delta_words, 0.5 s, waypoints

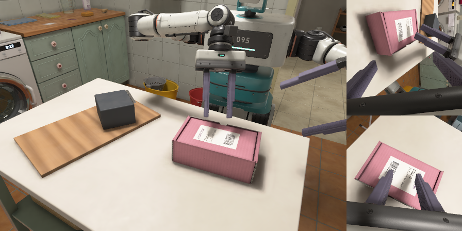R 125 334 543, -3 82 -57, -100 0 6, 50. L 308 292 501, -73 57 37, -52 -82 24, 128. Base. Camera 469, 1 53 85, 100 -2 0

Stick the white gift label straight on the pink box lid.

R left 72 up 50 away 73 cw 3 open 69 L right 0 tipaway 0 B500500500
